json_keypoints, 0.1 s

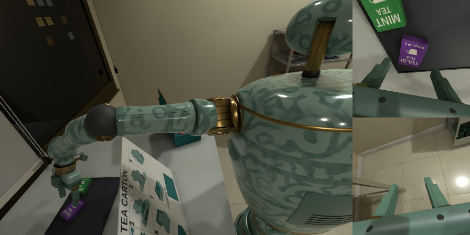R 476 -189 130, 64 15 -75, 2 -98 -18, 50. L -6 812 78, -33 17 -93, -46 -89 0, 77. Base. Camera -366 322 631, 84 8 -54, 1 -99 -13
{"right": {"points": [399.1, -208.0, 220.2, 474.9, -155.0, 136.1, 476.5, -224.0, 123.4]}, "left": {"points": [33.4, 791.6, 188.9, -28.8, 769.5, 77.7, 16.2, 855.3, 77.6]}, "base": [0.0, 0.0, 0.000]}

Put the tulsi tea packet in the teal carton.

{"right": {"points": [399.3, -207.9, 220.1, 475.1, -154.9, 136.0, 476.7, -223.9, 123.2]}, "left": {"points": [33.6, 791.4, 188.8, -29.0, 769.7, 77.6, 16.1, 855.5, 77.7]}, "base": [-0.1, 0.0, 0.000]}
